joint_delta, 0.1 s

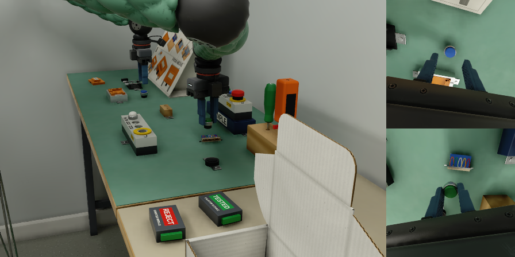R joints 64 64 -88 114 -110 76 -28, 650 -355 78, 0 0 -100, 99 -17 0, 27. L joints 82 38 -107 94 81 -68 -143, 798 171 72, 0 0 -100, -37 -93 0, 48. Torso joints 845. Base. Camera -188 -1269 498, 61 71 -34, 76 -65 0

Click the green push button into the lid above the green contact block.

R490484502546482520590473 L500500500500500500500500
